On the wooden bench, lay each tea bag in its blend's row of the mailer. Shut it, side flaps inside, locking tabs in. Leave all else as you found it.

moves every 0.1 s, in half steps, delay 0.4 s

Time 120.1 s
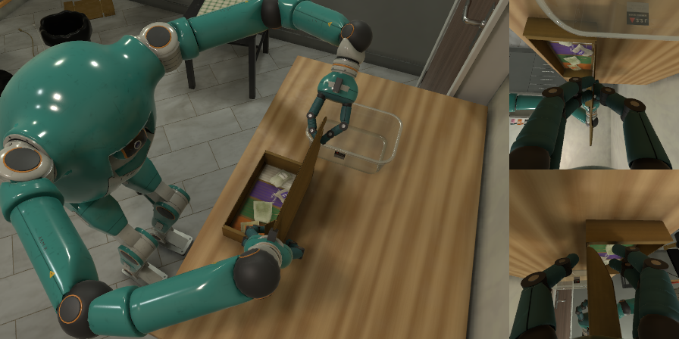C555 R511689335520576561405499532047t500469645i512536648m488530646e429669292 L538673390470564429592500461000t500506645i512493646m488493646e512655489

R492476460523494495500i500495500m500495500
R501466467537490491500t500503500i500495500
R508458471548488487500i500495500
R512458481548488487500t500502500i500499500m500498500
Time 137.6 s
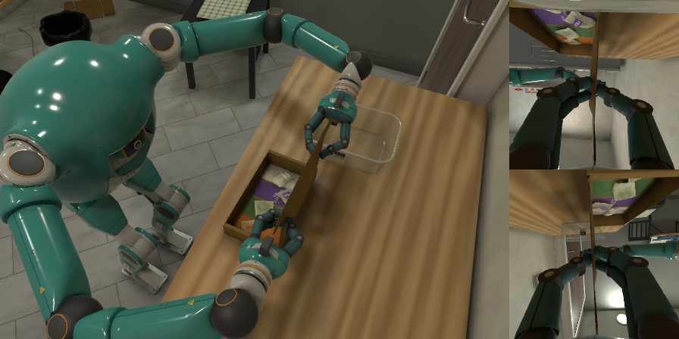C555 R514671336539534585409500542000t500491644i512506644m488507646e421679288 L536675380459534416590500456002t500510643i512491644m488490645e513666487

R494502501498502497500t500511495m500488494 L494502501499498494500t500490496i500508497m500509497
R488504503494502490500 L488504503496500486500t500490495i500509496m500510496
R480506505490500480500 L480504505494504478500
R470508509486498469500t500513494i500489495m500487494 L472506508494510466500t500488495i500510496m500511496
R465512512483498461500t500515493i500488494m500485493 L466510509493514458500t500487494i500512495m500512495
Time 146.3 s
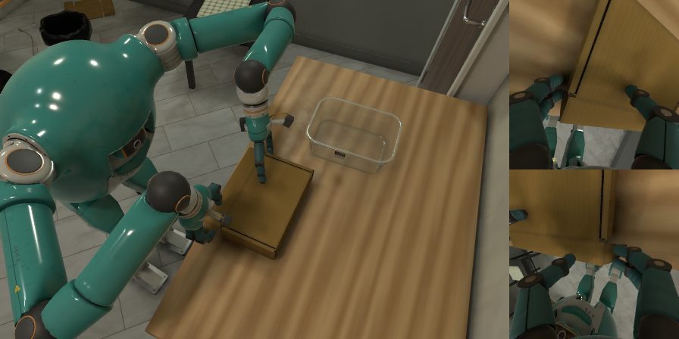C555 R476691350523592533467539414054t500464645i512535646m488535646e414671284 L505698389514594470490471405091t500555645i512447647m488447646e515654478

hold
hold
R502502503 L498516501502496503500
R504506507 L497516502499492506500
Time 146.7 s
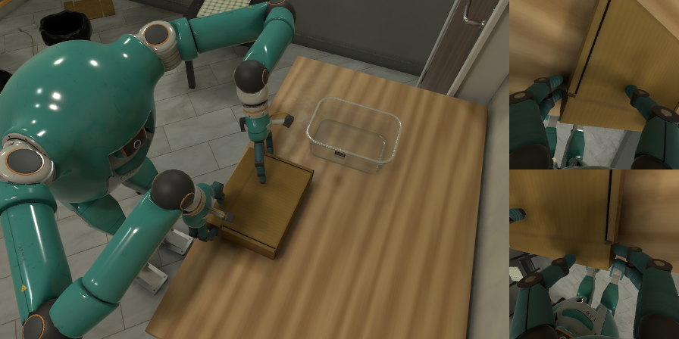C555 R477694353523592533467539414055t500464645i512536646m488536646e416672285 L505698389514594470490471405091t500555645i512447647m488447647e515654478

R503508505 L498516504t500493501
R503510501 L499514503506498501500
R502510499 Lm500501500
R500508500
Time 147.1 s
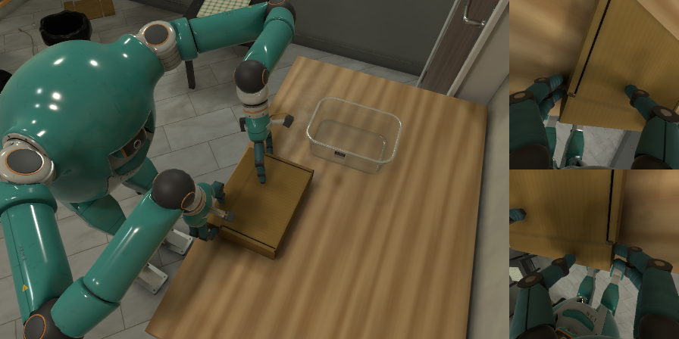C555 R478694353523592533467539414055t500464645i512536646m488536646e417672285 L505698389514594469491470405090t500554645i512447647m488447647e515654479

hold
Ri500499500
Rt500500501i500498501 Lt500492501
hold
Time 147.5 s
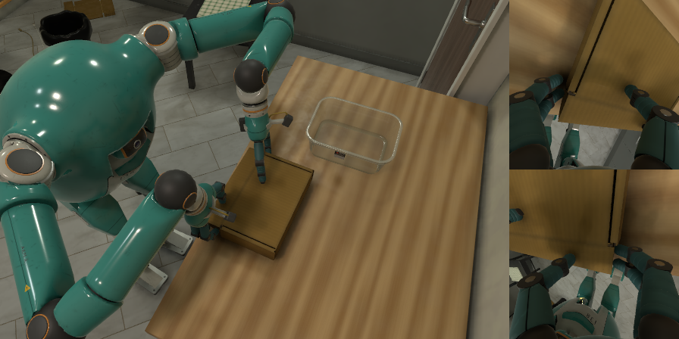C555 R478695354523592533467539414055t500464645i512536646m488536646e417673285 L505699389513593467494468406090t500555645i512447647m488447647e514655480

hold
hold
hold
Ri500499499 Lt500491501
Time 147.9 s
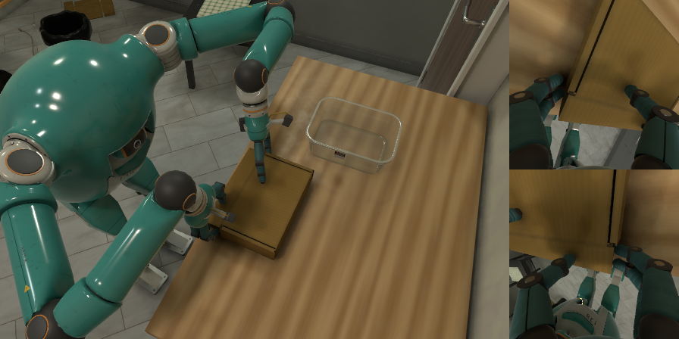C555 R478696354523591533467539414056t500463645i512536647m488536646e417673285 L505699389513593467494468406090t500555645i512447647m488447647e514655480

R502504499
R501504497 Lm500501500
R500502496
hold
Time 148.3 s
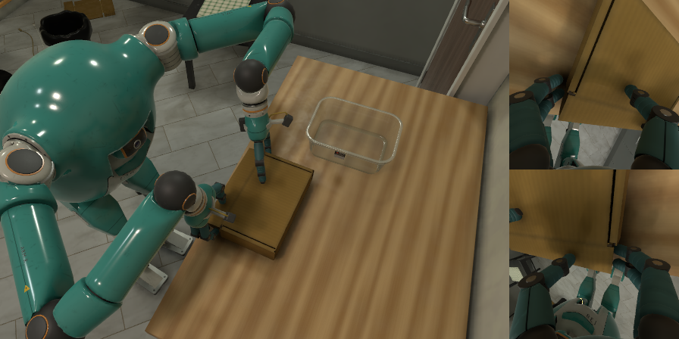C555 R478696354523591533467540414055t500463646i512535647m488536646e417673285 L505699389513593467494468406090t500555645i512447647m488447647e514655480

Rt500501499
hold
Rt500502499
hold
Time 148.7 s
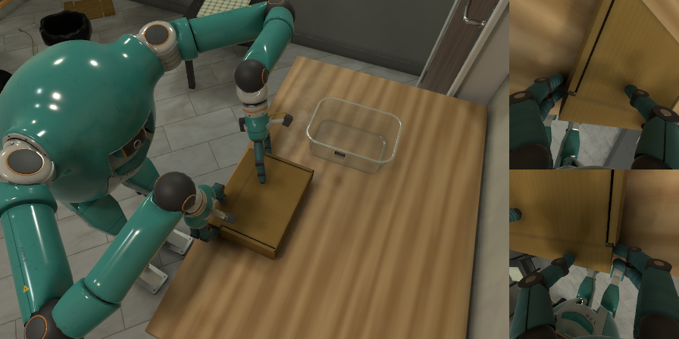C555 R478696353523591533467540414056t500462646i512535647m488536646e416673285 L505699389513593467494467406090t500555645i512447647m488447647e514655480

Lt500490501
Rt500502500
Rt500503500
R502504499
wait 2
R501504497
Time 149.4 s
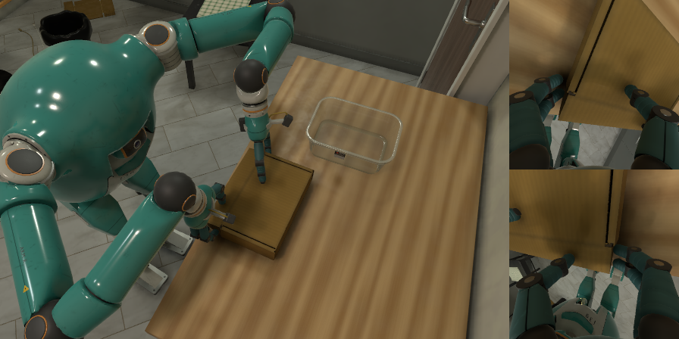C555 R478696353523592533467539414056t500462645i512535647m488536646e416673285 L505699389513593467494467406090t500555645i512447647m488447647e514655480

R501506497 Lt500490501
R501506497
R501506497t500504500i500501500
Ri500501500
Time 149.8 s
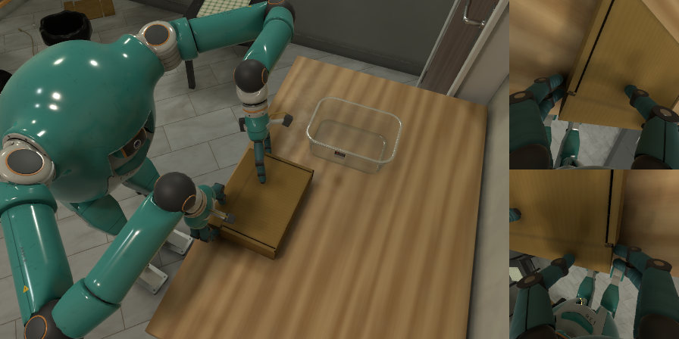C555 R478696353523591533467539414056t500463645i512535647m488536646e416673285 L505699389513593467494467406090t500555646i512447647m488447647e514655480

hold
hold
Rt500505500i500499500
Lt500489501
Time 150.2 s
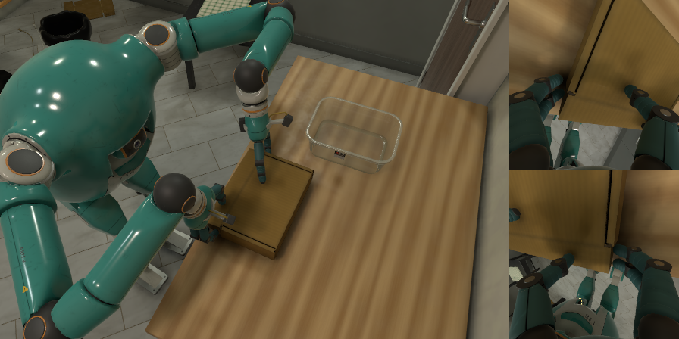C555 R478696353523591533467540414057t500462645i512536646m488536646e416674285 L505699389513593467494467406090t500555646i512447647m488447647e514655480

R502508499
R502508499497500502500t500505500
R502508499493500504500
R502508499490500506500t500506500
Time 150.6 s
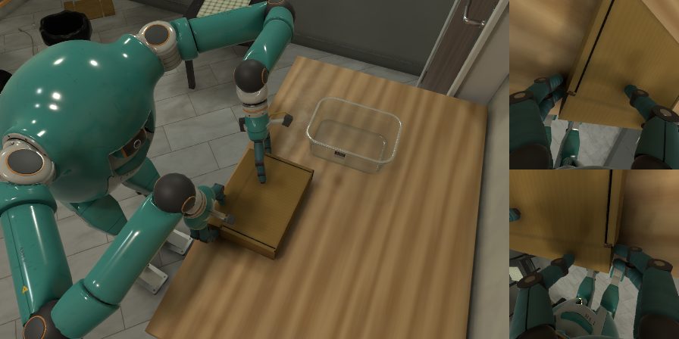C555 R478696353523591534467540414057t500462646i512536646m488536646e416674285 L505699389513593467494467406090t500554646i512447647m488447647e514655480

R503510501487500506500
R504510500489500505500
R503512498491502505500
Ri500498500
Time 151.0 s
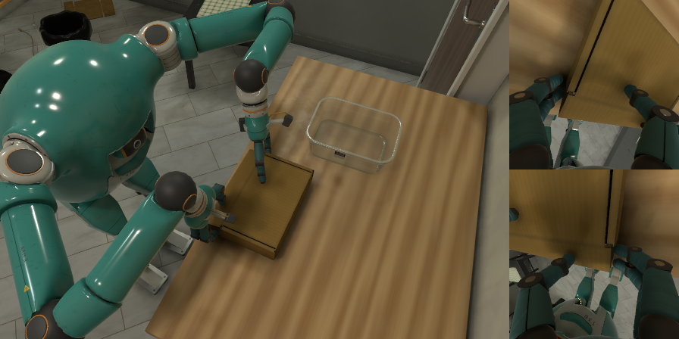C555 R478696353522592531467538413056t500463646i512536646m488536646e417673285 L504699389514593467494467406090t500554646i512447647m488447647e514655480

hold
hold
R501514497504502500500
R501512497512502497500t500505499
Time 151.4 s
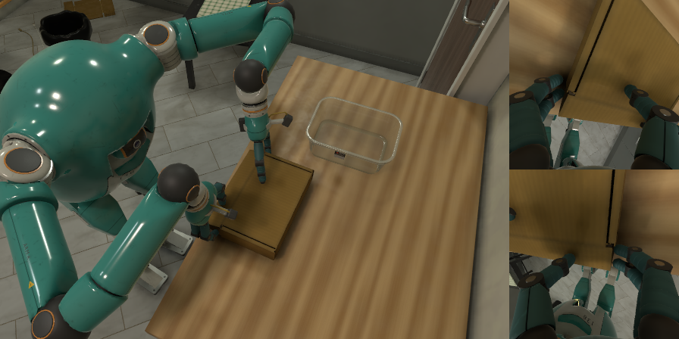C555 R478696353521594527467533412056t500463646i512536647m488536646e419671286 L504699389514593467495467406090t500554646i512447647m488447647e514655480

R500506496508500498500 Lt500489500
R501502497502500499500 Lm500501501
hold
R502504499
R502506499t500504500 Lm500501500
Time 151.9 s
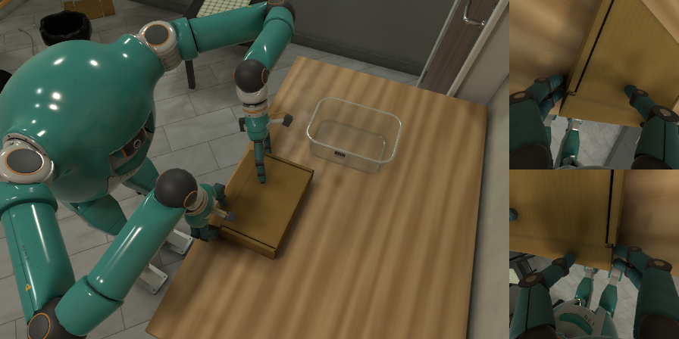C555 R478696353523592532467538414055t500463646i512536647m488536646e417673285 L504699389513593467494467406090t500554646i512447647m488447647e514655480

R502508499 Lt500490501
hold
Rt500503500
hold
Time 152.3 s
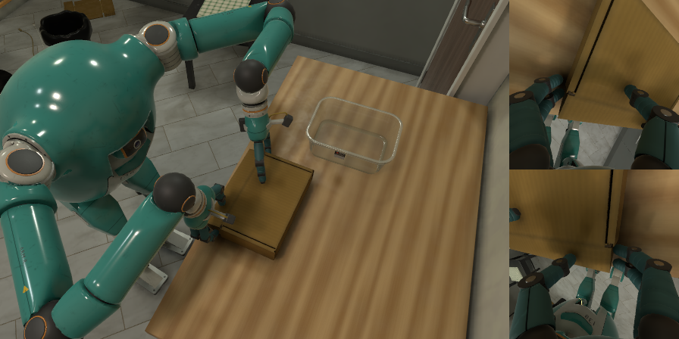C555 R478696353523591533467540414054t500464645i512535647m488536646e416674285 L505699389513593467494467406089t500554645i512447647m488447647e514655480

Lm500500499
hold
Rt500502500
hold
hold
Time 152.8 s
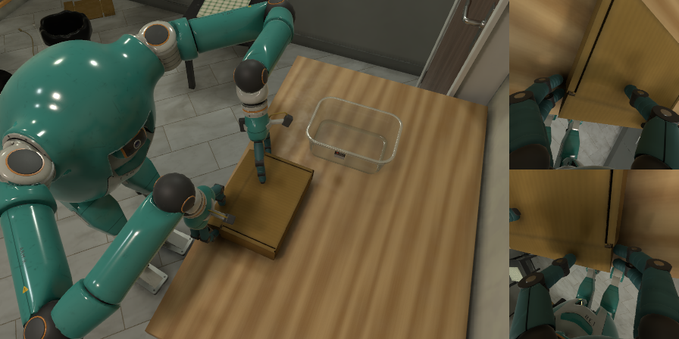C555 R478696353524591533468540414054t500464645i512535647m488536646e416674285 L505699389513593467494468406089t500554645i512447647m488447647e514655480

R501504497
hold
R501504497t500502500 Lt500491501
hold
R502506499i500500501
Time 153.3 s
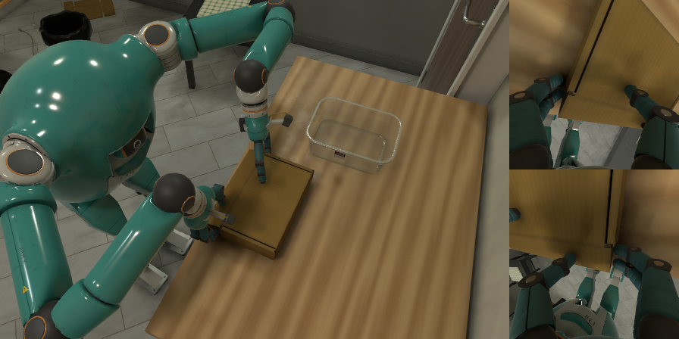C555 R478696353524591533468540414054t500464645i512535647m488536646e416674285 L504699389513593467494468406090t500554645i512447647m488447646e514655480

Lm500500501
hold
Ri500499500 Lt500491502m500501501
Ri500499499 Lm500501500
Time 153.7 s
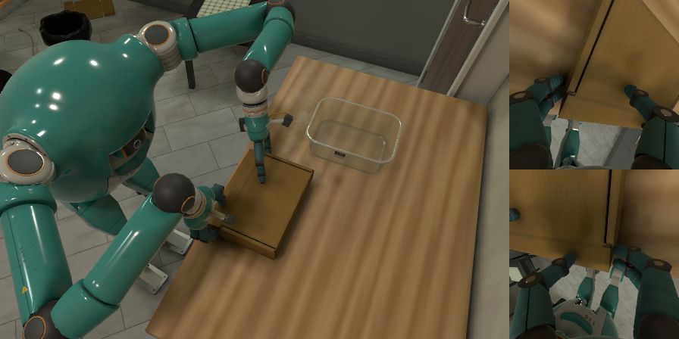C555 R478696353524591533467540414055t500463646i512535647m488536646e416674285 L505699389513593467494468406090t500554645i512447647m488447646e514655480

hold
L501514502
Lm500501500
hold
R501506497
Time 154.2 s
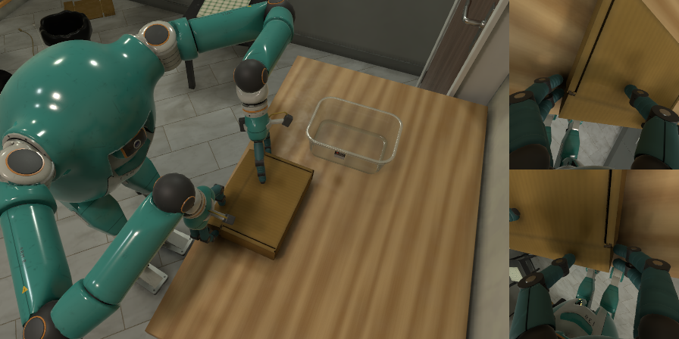C555 R478696353524591533468540414055t500463646i512535647m488536646e416674285 L504699389513593467494467406090t500554646i512447647m488447647e514655480

Lt500491500
R502508499
R502510499 Lm500502500
R502510499
R502512499499500503500 Lt500492501
R502514499
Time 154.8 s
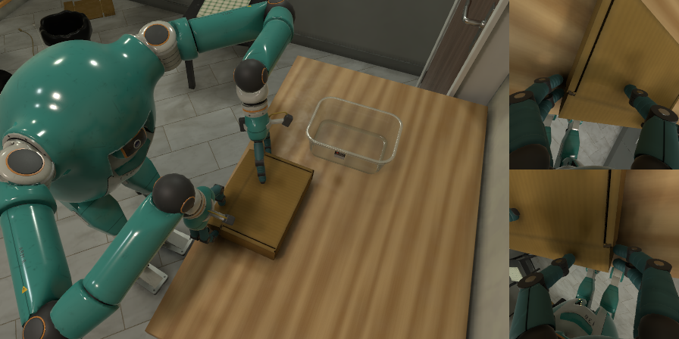C555 R478696353524591533468540414056t500463646i512535647m488536646e415674284 L504699389513593467494467406090t500554646i512447647m488446647e514655480

R502514499
R502514499
Rt500504500
R502514499
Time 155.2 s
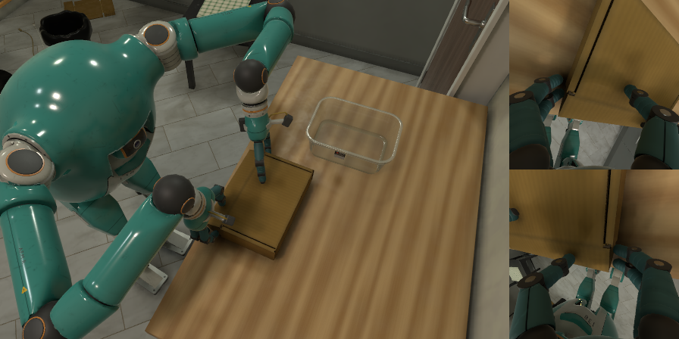C555 R478697353524591534468540414056t500463645i512535647m488536646e415674284 L504699389514593467494467406089t500554646i512447647m488447647e514655480

hold
Ri500500499 Lt500492500
hold
hold
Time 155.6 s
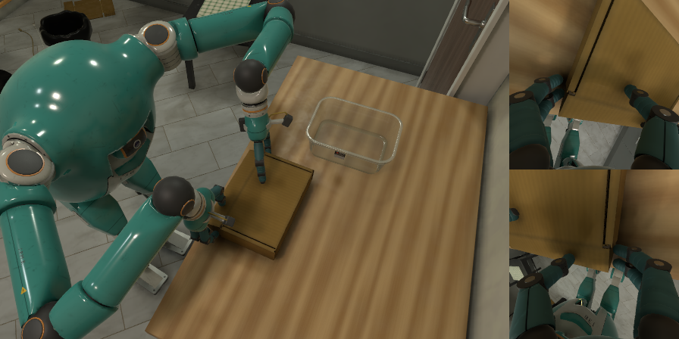C555 R478697353524591535468541415056t500463645i512535647m488536646e415674284 L504699389514593467494467406090t500554646i512447647m488447647e514655480

R502512499i500500501 Lt500493501
R502510499t500505500i500500501 Lm500500499
L501514502506500501500
R503508501 L501514502506498501500t500492501
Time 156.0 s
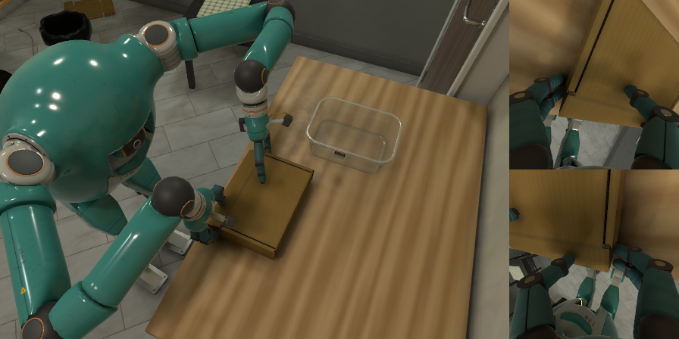C555 R478697353524591535468541415056t500463645i512536646m488536646e415674284 L504699389514593467495468406090t500554645i512447647m488447647e514655480

L499514503506498501500m500500501
R503510501 L501514502506498501500m500500501
hold
Ri500499500
R503512501 L501514502506500501500
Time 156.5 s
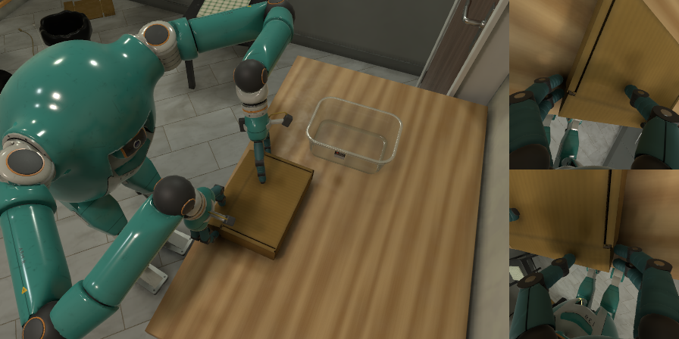C555 R478697353524591534468541414055t500464645i512536647m488536646e415674284 L504699389514593467495467406090t500555645i512447647m488447646e514655480

hold
R502514499i500498500
Rt500503501 L501512502t500493502m500502500
R501516497 L502512503509502499500
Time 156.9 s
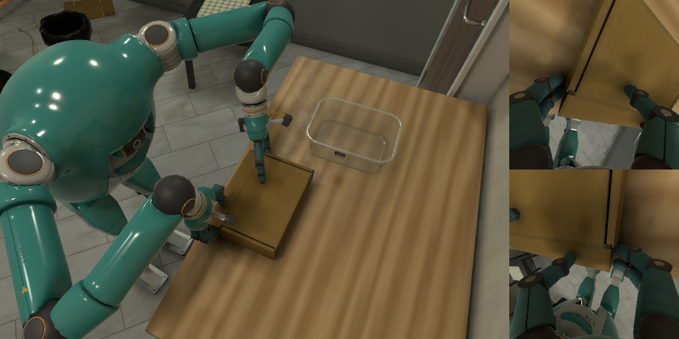C555 R478697353524591534468541414055t500464645i512536647m488536646e415674284 L504699389514593466496466406090t500554645i512447647m488446647e514655480

Rt500503501
hold
L503514501t500492501m500501500
Lm500500501
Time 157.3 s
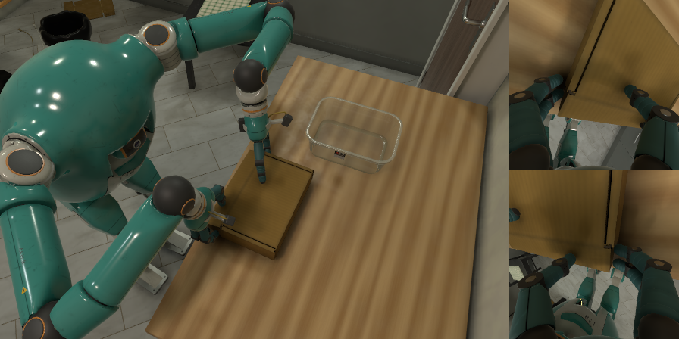C555 R478697353524591535468541415055t500464645i512536647m488536646e415674284 L504699389514593466496466406090t500554646i512447647m488446647e514655480

Ri500499499 Lm500500501
R502514499 Lt500492500m500501500
R502512499t500504500 L501514502t500493500m500500499
L501514502507498503500
R503510501 L501514502505498504500
L499514503504498502500m500501500
Ri500499500 L499514503504496502500
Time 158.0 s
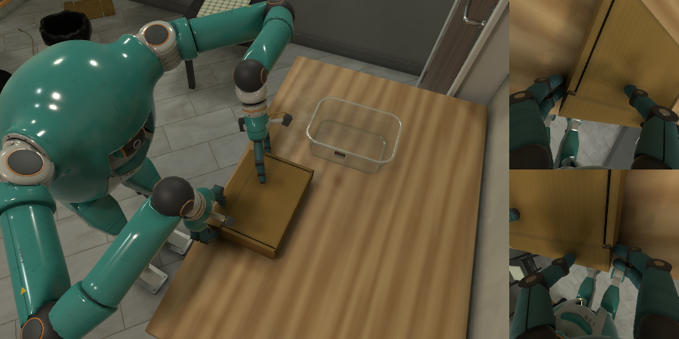C555 R478697353524591535468541415055t500463646i512535646m488536646e415675284 L504699389514593466495467406090t500554646i512447647m488447647e514655480

Rt500503499 L499514503504496502500
Ri500500501 L501514502504496502500
R502512499 L501514502504498502500m500502501
hold
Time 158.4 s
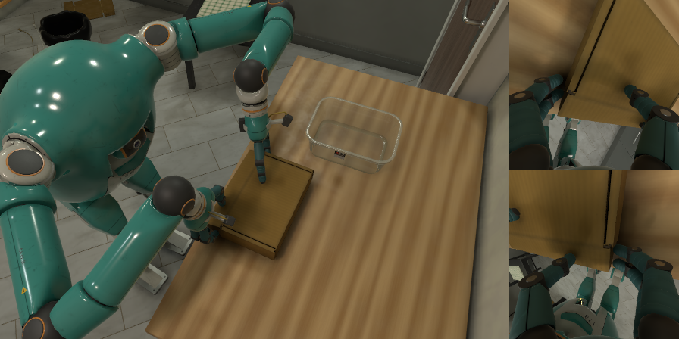C555 R478697353524591535468541415055t500464646i512535646m488536646e415674284 L504699389513593466497466406090t500554645i512447647m488446646e514655481

R502512499i500499500 Lm500503501
hold
Rt500504501
Lt500492501
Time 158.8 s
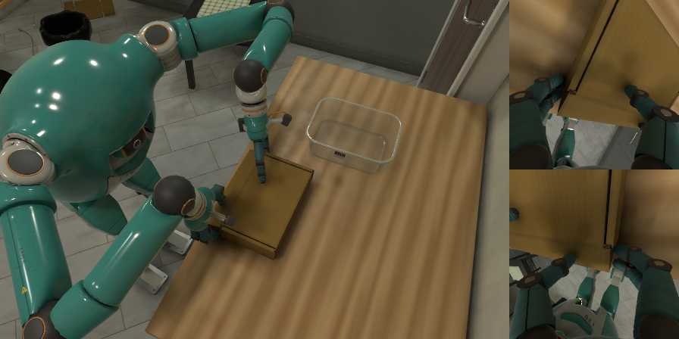C555 R478697353524591534468541414055t500463645i512536647m488536646e415674284 L504699389513593465499465406091t500555645i512447647m488446646e514655481

hold
Lm500503501
R502510499 L501512502507502500500
R502506499 L503512501509504499500m500504501
R502504499 L503512501509504499500
R502502499 L503512501
R499502498 L501512502507502500500m500503500
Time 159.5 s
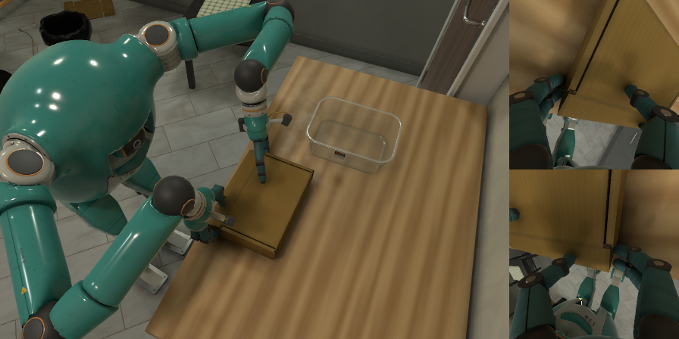C555 R478697353524591535468541415055t500463646i512536647m488536646e415674284 L504699389513593465499465406091t500555645i512447647m488446647e514655481

R499502498
Lt500491501
R502504499t500503499
R502506499 Lm500501500
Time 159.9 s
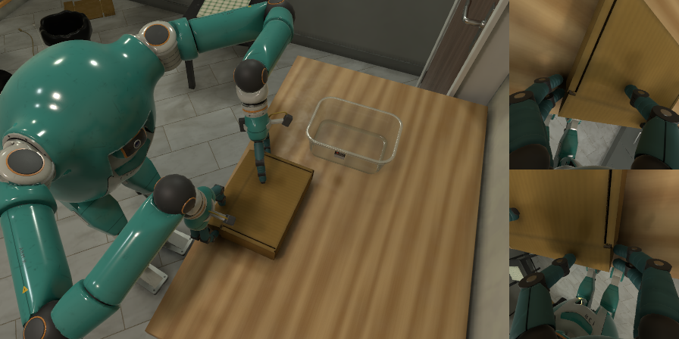C555 R478696353523591534468540414055t500464646i512536647m488536646e415674285 L504699389513593466496467406090t500555645i512447647m488448647e514655480

R502508499
Lm500500499
hold
Ri500499499 Lm500499499
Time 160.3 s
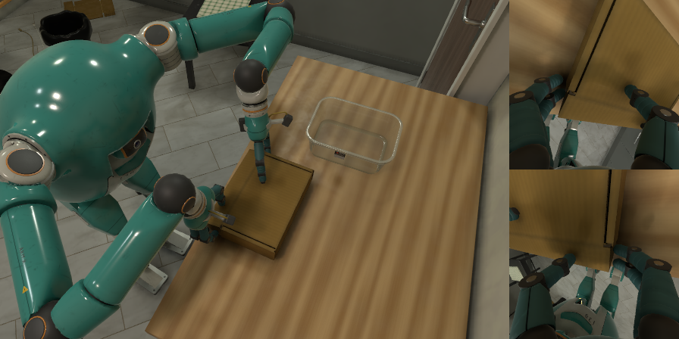C555 R478696353523591534467540414055t500464646i512536647m488536646e416674285 L504699389513593466496467406089t500554645i512447647m488449647e514655480

Lm500499500
hold
Ri500499500
hold
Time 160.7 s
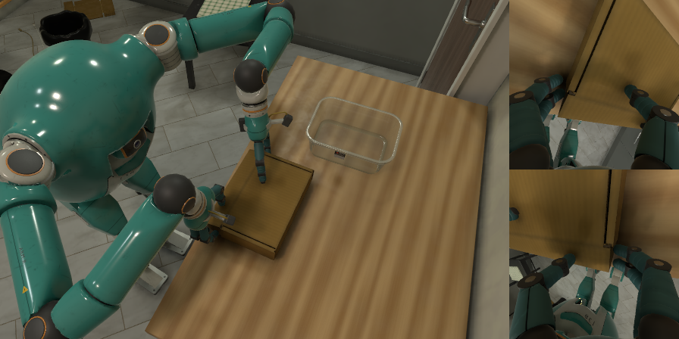C555 R478696353523591534468540414055t500464645i512535647m488536646e416674285 L504699389513593466496467406089t500554645i512447647m488448646e514655480

Rt500502500 Lt500492501
hold
Lm500500501
L501512502507502500500
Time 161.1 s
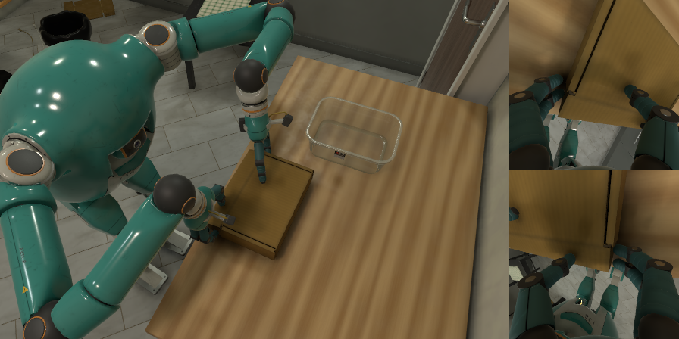C555 R478696353523591534468540414055t500464645i512535646m488536646e415674285 L504699389513593466496467406090t500554645i512447647m488447646e514655480

hold
Ri500500501 Lm500501500
hold
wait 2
R502504499t500502501 Lt500493502
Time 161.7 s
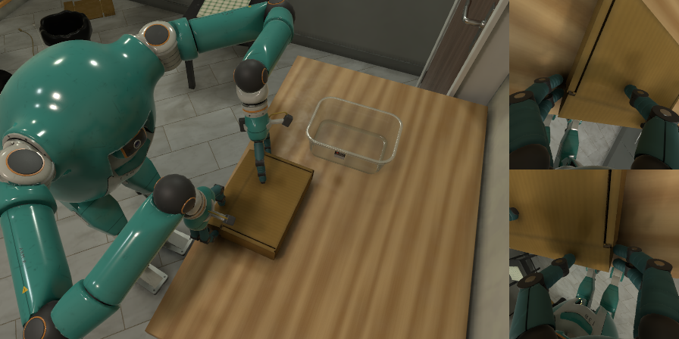C555 R478697353523591534468540414055t500463645i512535646m488536646e415674285 L505699389513593467495467406090t500554645i512447647m488446647e514655480

R502502499
hold
Rt500502500 L501514502t500493501
Ri500499499
R502506499 Lt500493500
R502508499
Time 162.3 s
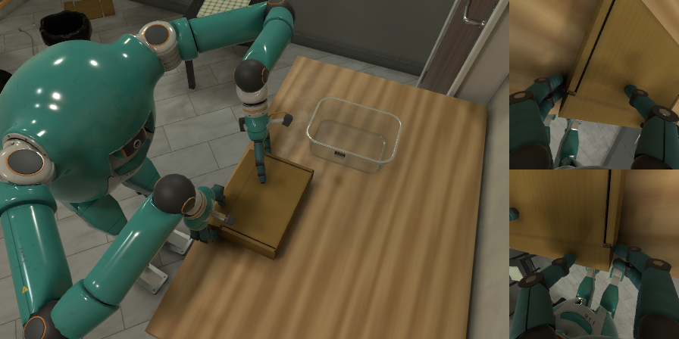C555 R478696353523591534468540414055t500464646i512536647m488536646e416674285 L504699389513593467495467406090t500554646i512447647m488447647e514655480

R502510499t500501499
R502510499i500499500
R502512499
R502512499 Lt500494500m500501499
R503514501
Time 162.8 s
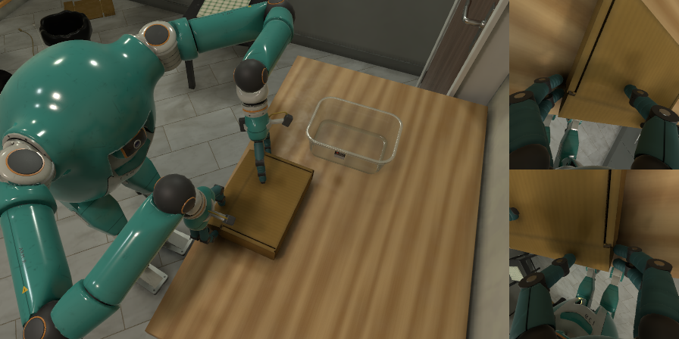C555 R478696353523591534468540414055t500463646i512536646m488536646e415674285 L505699389513593466495467406090t500554646i512447647m488447647e514655480

R503514501
Lm500501500
Rt500503501
Lt500493501
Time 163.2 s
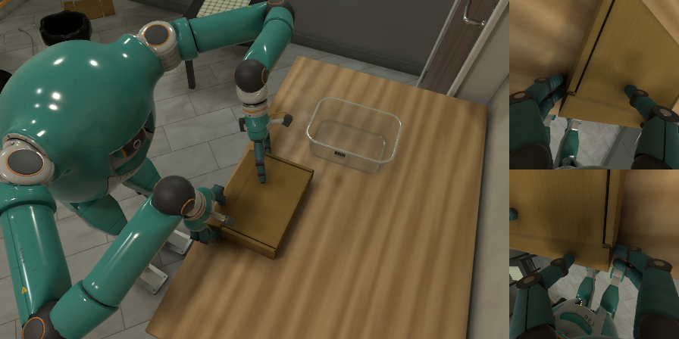C555 R478697353524591534468541414056t500463645i512535646m488536646e415674284 L505699389514593467495467406090t500554645i512447647m488447646e514655480

Lm500501501
Rt500503501
hold
R502512499 Lt500493502
R502508499i500500501
R503508501
R503506501
L501514502506498501500
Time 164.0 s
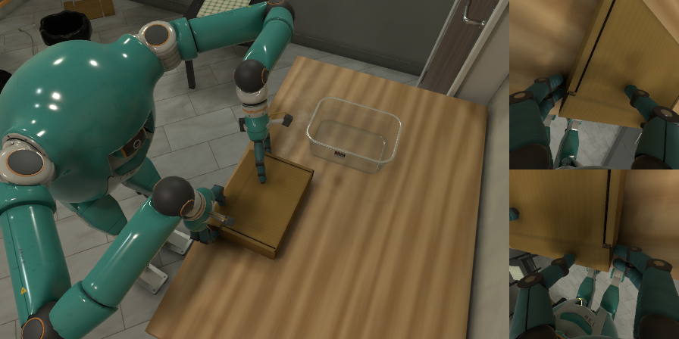C555 R478697353524591535468541415056t500463646i512535646m488536646e415675284 L505699389514593467495467406090t500555645i512447647m488447647e514655480

R503508501i500499499
L499514503504498502500
R504508502 L499516503504498502500
Rt500502500 Lt500493500
